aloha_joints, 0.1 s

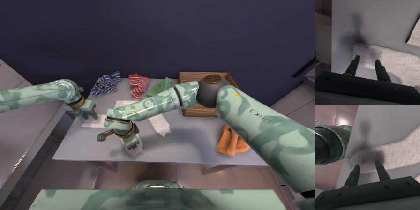R joints 88 -11 -107 91 -128 91 -47, 322 121 840, 0 -1 -100, 82 57 0, 45. L joints 91 64 -106 100 106 -81 62, 455 368 838, -1 0 -100, 0 -100 0, 45. Torso joints 308. Base. Head 0 52. Camera 153 0 1337, 62 0 -79, 0 -100 0
[1.586, 1.115, -1.856, 1.754, 1.843, -1.421, 1.077, 0.41, 1.532, -0.196, -1.863, 1.584, -2.227, 1.583, -0.812, 0.41, 0.308, 0.000, 0.000, 0.000, 0.000, 0.908]

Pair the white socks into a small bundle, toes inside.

[1.587, 1.101, -1.886, 1.737, 1.829, -1.384, 1.065, 0.41, 1.514, -0.200, -1.876, 1.568, -2.236, 1.570, -0.807, 0.41, 0.309, 0.000, 0.000, 0.000, 0.002, 0.907]
